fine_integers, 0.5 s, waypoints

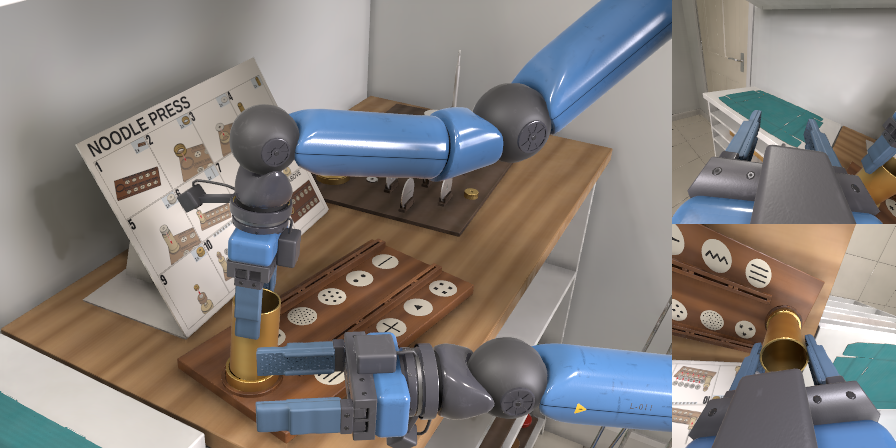R 607 136 120, 7 6 -100, -2 100 6, 58. L 533 337 191, 96 26 0, 26 -96 0, 63. Base. Camera 384 842 670, 15 -85 -50, -98 -18 1
60651,13583,11965,-282,30675,869,5824,53307,33661,19086,-20762,-2774,-20822,6293,0,0,0

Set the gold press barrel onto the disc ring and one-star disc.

61321,14046,11599,-4968,30955,-18,4536,53260,33589,19141,-20753,-2765,-20828,6293,-17,-8,-1
